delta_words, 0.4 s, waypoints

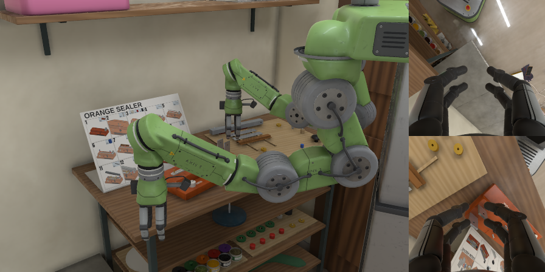R 106 577 1418, -1 100 0, 2 0 -100, 26, tips 18 -21 147, 18 21 147, -18 21 147, -18 -21 147. L -126 572 786, 0 100 0, 3 0 -100, 35, tips 18 25 147, 18 -25 147, -18 -25 147, -18 25 147. Base. Camera 716, 0 38 92, 100 1 0

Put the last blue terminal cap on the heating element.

R right 101 down 8 away 60 cw 5 tipright 1 close 1t500501500i500500500m500500500r500499500 L right 0 tipaway 0 open 1t500501500i500500500m500500500r500500500 B500500500
